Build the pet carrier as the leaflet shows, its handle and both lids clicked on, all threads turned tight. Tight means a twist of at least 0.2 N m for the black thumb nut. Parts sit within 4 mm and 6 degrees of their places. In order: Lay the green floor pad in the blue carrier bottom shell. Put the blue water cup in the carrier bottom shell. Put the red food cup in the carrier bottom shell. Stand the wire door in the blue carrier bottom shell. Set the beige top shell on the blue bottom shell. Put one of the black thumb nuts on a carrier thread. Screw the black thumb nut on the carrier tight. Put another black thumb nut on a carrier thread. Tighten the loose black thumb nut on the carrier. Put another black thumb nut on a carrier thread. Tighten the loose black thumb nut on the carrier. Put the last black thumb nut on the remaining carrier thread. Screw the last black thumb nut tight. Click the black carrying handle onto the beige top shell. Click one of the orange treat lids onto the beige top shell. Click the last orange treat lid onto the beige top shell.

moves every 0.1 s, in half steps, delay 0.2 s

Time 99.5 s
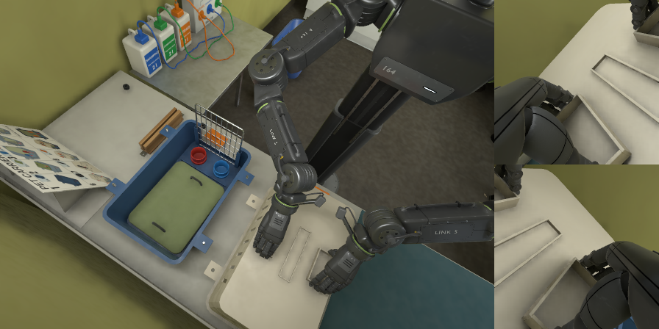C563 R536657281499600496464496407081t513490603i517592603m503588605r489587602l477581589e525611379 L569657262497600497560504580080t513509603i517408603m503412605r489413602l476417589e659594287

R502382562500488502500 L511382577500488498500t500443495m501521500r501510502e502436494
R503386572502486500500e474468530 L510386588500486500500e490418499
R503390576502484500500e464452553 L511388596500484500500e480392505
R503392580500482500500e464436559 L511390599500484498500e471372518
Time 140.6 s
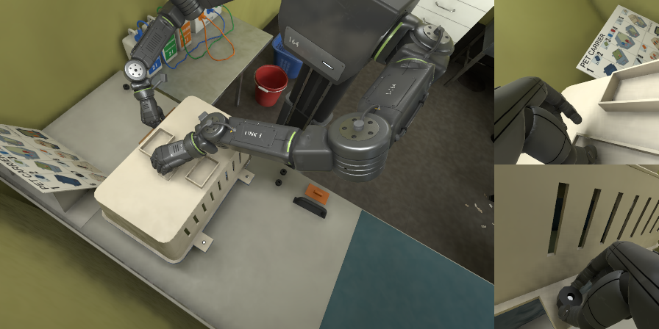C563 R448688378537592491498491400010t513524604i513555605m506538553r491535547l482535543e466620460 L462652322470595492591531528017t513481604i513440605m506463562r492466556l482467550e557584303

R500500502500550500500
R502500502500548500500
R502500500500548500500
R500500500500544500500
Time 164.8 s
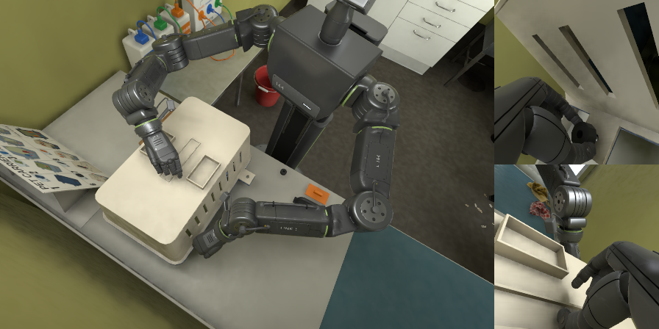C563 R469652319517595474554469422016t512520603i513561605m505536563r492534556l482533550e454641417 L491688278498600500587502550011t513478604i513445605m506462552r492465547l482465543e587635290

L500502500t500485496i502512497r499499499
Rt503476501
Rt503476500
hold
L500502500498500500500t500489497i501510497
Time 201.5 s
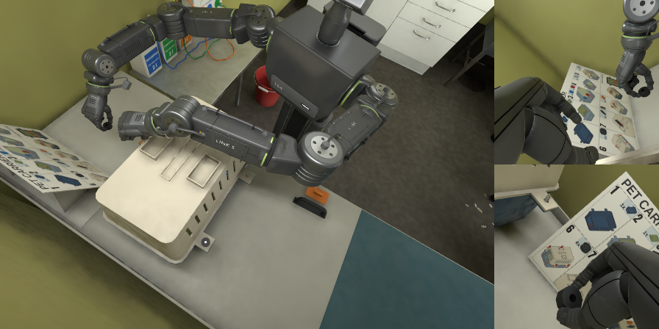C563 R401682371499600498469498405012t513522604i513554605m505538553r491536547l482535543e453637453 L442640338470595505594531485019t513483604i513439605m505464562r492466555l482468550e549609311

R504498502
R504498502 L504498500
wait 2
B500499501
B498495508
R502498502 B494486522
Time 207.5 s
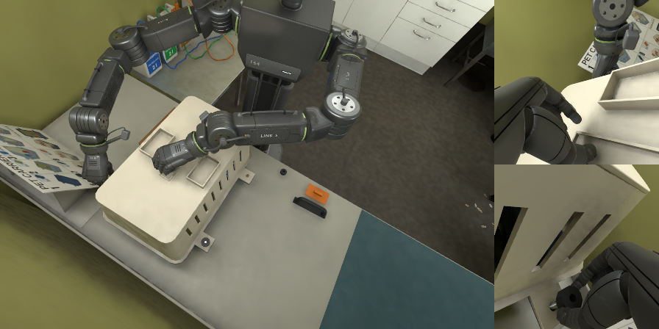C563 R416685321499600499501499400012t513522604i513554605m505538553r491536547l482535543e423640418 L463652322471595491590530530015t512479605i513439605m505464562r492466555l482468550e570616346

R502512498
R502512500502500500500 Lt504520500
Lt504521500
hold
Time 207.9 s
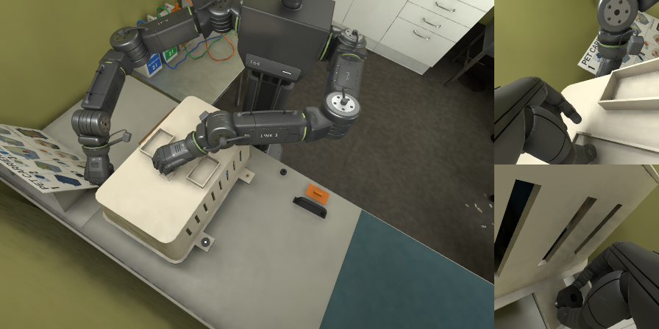C563 R416687321499600499501499400011t513523604i513555605m505538553r491536547l482535543e424641418 L463652322471595490590530530015t512480604i513439605m505464562r492466555l482468550e570616346

hold
R500498500
hold
hold
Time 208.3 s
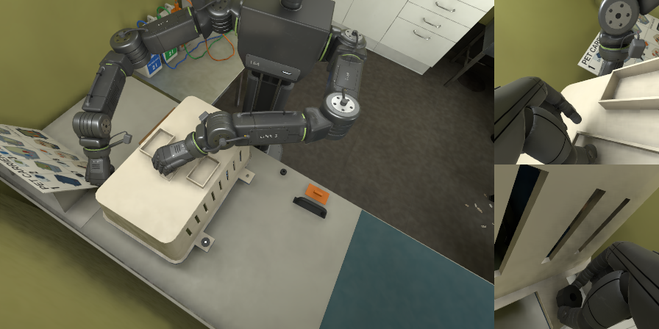C563 R416688321499600499501499400011t513523604i512555605m505538553r491536547l482535543e424641418 L463652322471595491590530530016t513480604i513439605m505464562r492466555l482468550e570616346

R498500504494500498500t500513496 Lt503521501
R495500508490500497500t500506499i501494499
R491500513486500497500t500499500i500501500
R489500515486500497500
R487500515484500495500t500497500i500500499
R489502515484498495500t500496500i500499499
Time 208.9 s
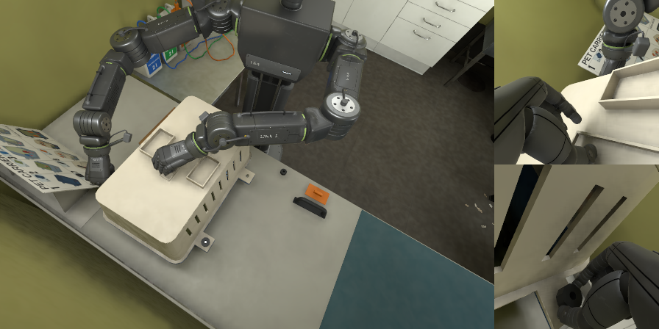C563 R415688322500600493501493400013t514523604i512559606m505538553r491536547l482535543e422642422 L463652322471595491590530530016t513480604i513439605m505464562r492466555l482468550e570616346

R489506515484500495500t500495500i500500499
R489508515484500495500t499490500i500506499m500499504r500499503l500500501 Lt503522500
R491510517484500495500t499486500i501512499m500498506l500498505
R491508517484498495500t499483501i501518499m500499506r500498506l500499504
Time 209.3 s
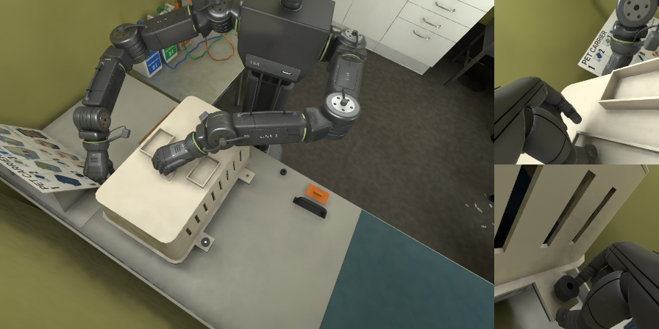C563 R413689324503599485501484401019t513518604i512563605m505538553r491536547l482535543e421643427 L463652322471595491590530530016t513480604i513439605m505464562r492466555l482468550e570616346

R493508517484498495500t500488501i501513500m500500505l500499502 Lt504520501
R495508516484498495500i500505500m500501504r500500503l501500501
R495508516484500497500r500500502l501500501
R493506515484500497500 Lt504519501
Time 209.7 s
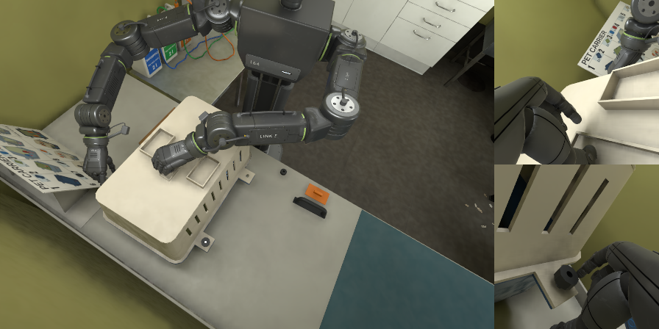C563 R412690326506596474502474403045t512501605i513580605m505536561r491534553l481533547e420644432 L463652322471595491590530530017t512481603i513439605m505464562r492466555l482468550e570616346

R495506512484498495500r500500502l500500501
R495506510486498495500l500500501
R496504506490500497500l500500501 Lt504519502
Rl500500501
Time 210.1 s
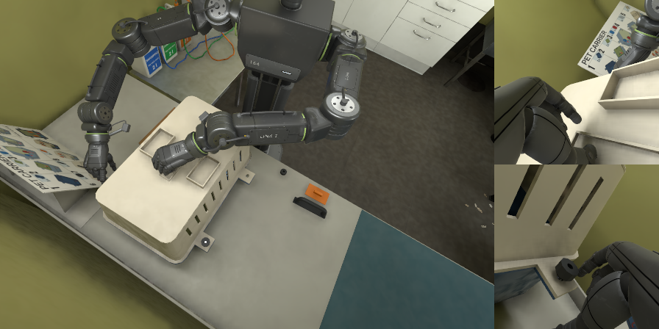C563 R411691328508594466502466406045t513500605i513579605m505537562r491534555l482533548e420646437 L463652322471595491590530530017t513481603i513439605m505464562r492466555l482468550e570616346

R502500502498500500500
hold
Rl501500501
hold
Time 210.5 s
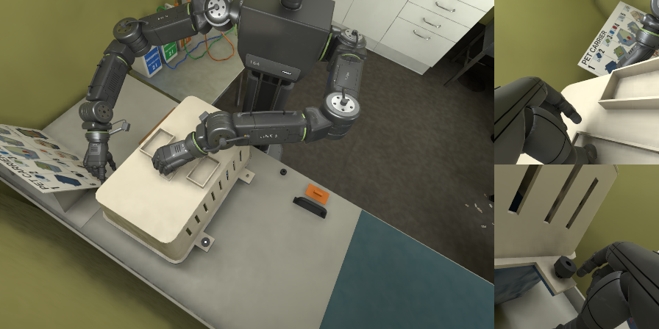C563 R411691329509593463501463407045t513500605i513579605m505537562r491534555l482533549e420646437 L463652322471595491590530530016t513480604i513439605m505464562r492466555l482468550e570616346

hold
Lt504520501
R502500500
hold
hold
R502500500
Lt504521501
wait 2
R505498520
R511498537
R527498546e487470543
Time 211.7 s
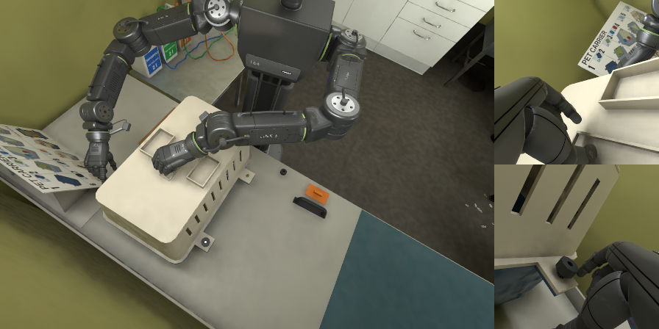C563 R411691329509593463501463407045t513500605i513579605m505537562r491534555l482533550e420646438 L463652322471595491590530530016t513480604i513439605m505464562r492466555l482468550e570616346

R543500535i500499501e488468535
R551500509e495484508
R551500478i502499501e501500482
R531500458e508516463
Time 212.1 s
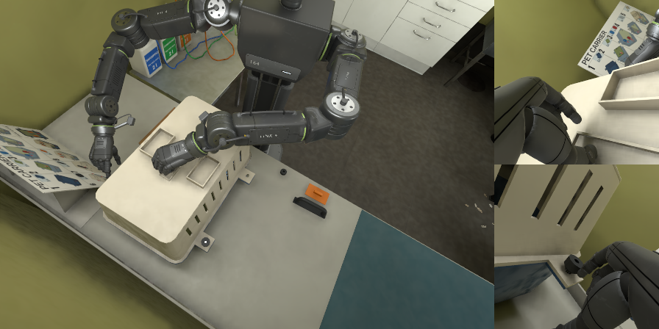C563 R416691336509593463501463407045t513500605i512579605m505537562r491534555l482533550e418641444 L463652322471595490590530530016t512481604i513439605m505464562r492466555l482468550e570616346

R509500451
R483500457i500503499
R466500470i499505499
R455500491i498506499
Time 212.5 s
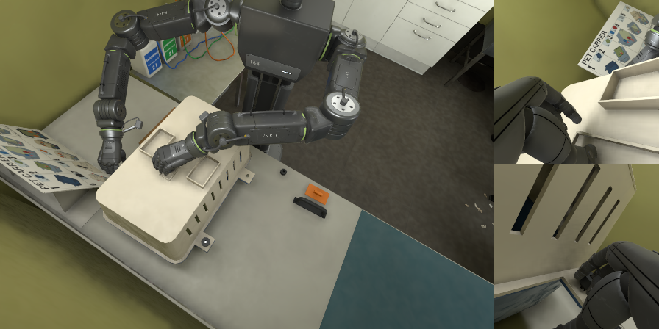C563 R420691330509593463502463407043t513500605i514574606m505537562r491534555l482533550e419644438 L463652322471595490590531530016t513480604i513439605m505464562r492466555l482468550e570616346

R455500515i497504499 Lt504522500
R466500536i497500499
R483500549i497496500
R511500549i498493501
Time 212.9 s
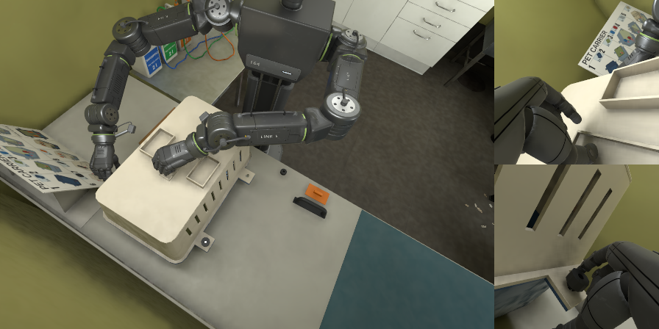C563 R413691329509593463502463407048t513500605i513585604m505537562r491534555l482533550e419645438 L463652321471595491590530530017t514481603i513439605m505464562r492466555l482468550e570616346

R537500540i500491502 Lt503521501
R551500511i502492502 Lt503520501
R551500480i503494501 Lt504519501
R533498458i502498500
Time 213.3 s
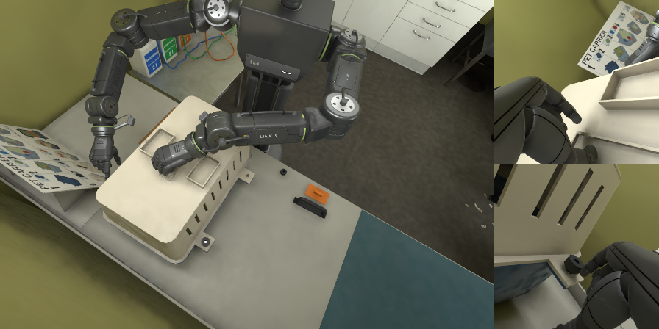C563 R416692336509593463501463407044t513500605i510578605m505537562r491534555l482533550e418641444 L462652322471595490590530530018t512482603i513439605m505464562r492466555l482468550e570616346

R509500451i501502500 Lt505519501
R485500457
R466500470i500507500 Lt504519502
R455500493i499507499 Lt504519502
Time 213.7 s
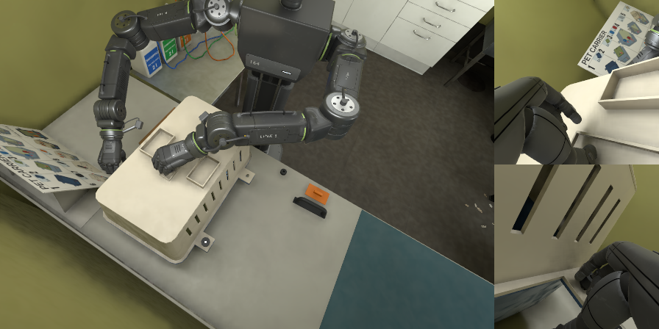C563 R419691329509593463502463407042t513500605i514574606m505537562r491534555l482533550e419644438 L463652322471595490590531530016t513481603i513439605m505464562r492466555l482468550e570616346

R453498515i498504499
R466500536i497500499
R483500549i497497500
R511500549i498493501 Lt502519501
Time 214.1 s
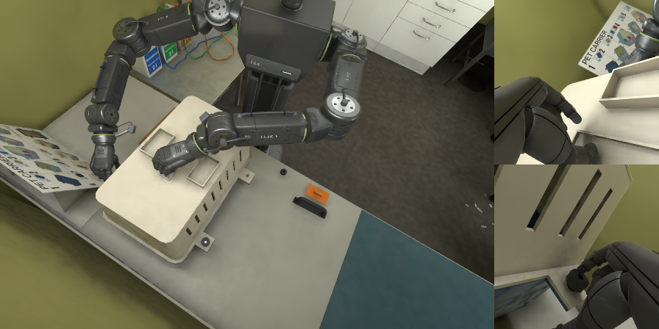C563 R413691329509593463502463407048t513500605i513585604m505537562r491534555l482533550e419645438 L463652322471595491590530530016t514480604i513439605m505464562r492466555l482468550e570616346

R537500540i500491502
R549502511i502491502
R553502480i503492502
R533502458i502498501e505510462
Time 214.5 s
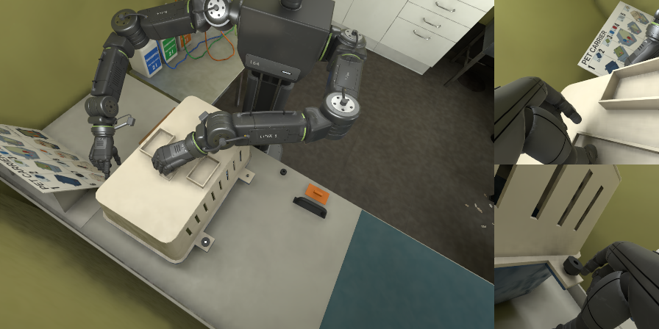C563 R416691336509592463501463407045t513500605i510578605m505537562r491534555l482533550e418642444 L462652322471595490591530530017t512481604i513439605m505464562r492466555l482468550e570616346

R509500451i501501500
R483500459i501504499 Lt504519502
R466500470i500507499
R455500491i499508499
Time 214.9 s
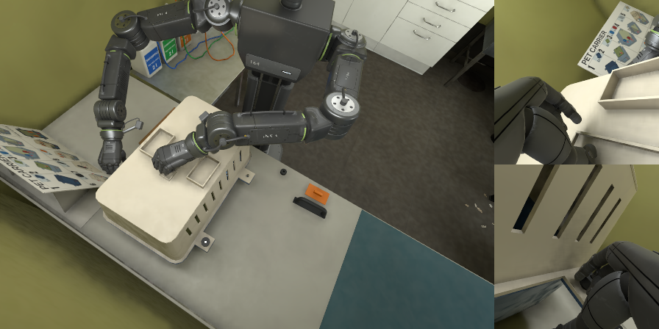C563 R420692329509593463502463407042t513500605i514572606m505537562r491534555l482533550e419644438 L463652322471595491590530530016t513480603i513439605m505464562r492466555l482468550e570616346

R453498513i498506499 Lt503521501
R464500537i497501499
R483500551i497497500 L498522502
R511500549i498494501
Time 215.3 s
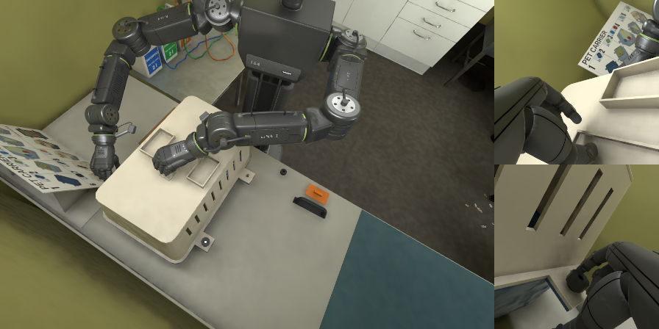C563 R413692329509593463502463407048t513500605i513585604m505537562r491534555l482533550e419645438 L463652322471595491590530530016t514480604i513439605m505464562r492466555l482468550e570616346

R537500538i500492502 Lt502521500
R551502511i502491502
R553502480i503492502
R535502455i503496501
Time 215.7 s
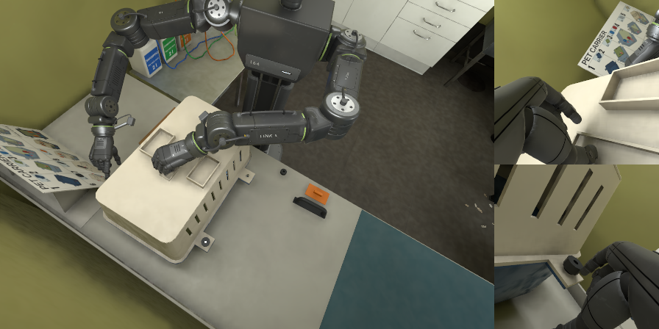C563 R416691336509592463501463407045t513500605i510579605m505537562r491534555l482533550e418641444 L462652322471595490591530530017t511481604i513439605m505464562r492466555l482468550e570616346

R509500449i501501500 L502522498500498502500t504520501
R483500457 Lt504520501
R466500470i499507499
R453500491i498507499
